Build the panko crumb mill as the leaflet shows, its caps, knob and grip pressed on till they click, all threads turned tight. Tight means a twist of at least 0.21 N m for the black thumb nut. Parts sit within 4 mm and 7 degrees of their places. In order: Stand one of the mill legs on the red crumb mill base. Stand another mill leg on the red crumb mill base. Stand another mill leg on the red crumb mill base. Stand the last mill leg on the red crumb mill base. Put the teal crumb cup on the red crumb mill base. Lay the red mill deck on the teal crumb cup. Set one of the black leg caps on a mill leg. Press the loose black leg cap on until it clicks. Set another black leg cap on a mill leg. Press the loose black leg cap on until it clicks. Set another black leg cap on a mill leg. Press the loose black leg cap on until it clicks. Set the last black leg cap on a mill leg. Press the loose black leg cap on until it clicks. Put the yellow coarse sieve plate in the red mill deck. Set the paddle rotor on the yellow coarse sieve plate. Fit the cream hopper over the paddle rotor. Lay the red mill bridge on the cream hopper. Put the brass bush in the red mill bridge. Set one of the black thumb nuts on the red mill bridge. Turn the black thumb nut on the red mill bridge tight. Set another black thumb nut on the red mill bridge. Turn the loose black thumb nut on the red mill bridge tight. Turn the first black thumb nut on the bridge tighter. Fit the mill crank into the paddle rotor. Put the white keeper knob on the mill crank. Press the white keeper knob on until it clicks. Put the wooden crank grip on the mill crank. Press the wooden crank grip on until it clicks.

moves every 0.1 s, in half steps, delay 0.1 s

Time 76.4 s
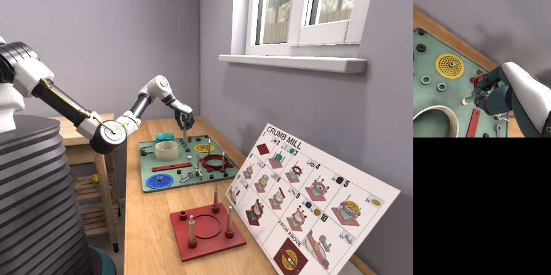C522 R477582491500600500597500523006t514535625i524554626m507558625r490542558l478541552e419568421

hold
hold
R497496499 B499500497
B495498487
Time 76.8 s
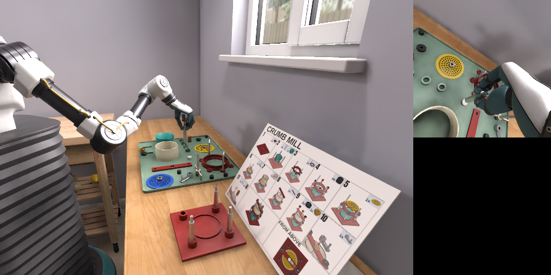C522 R478582491500600500597500522006t514535625i524554626m507558625r490542558l478541552e419568420

B490496472
B484495458
B480494446
Rt502508498i499497499r500501499 B476492438
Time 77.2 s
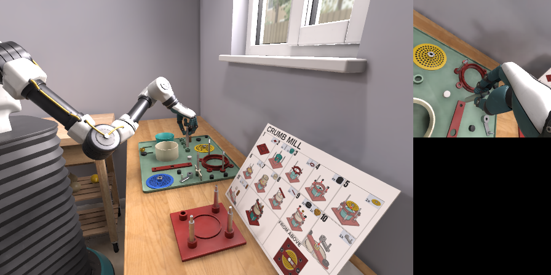C522 R483582465500600500599500511006t514535625i524553626m507558625r490542558l478541552e417567401

B474492432
B473492428
B473492428
B474492431
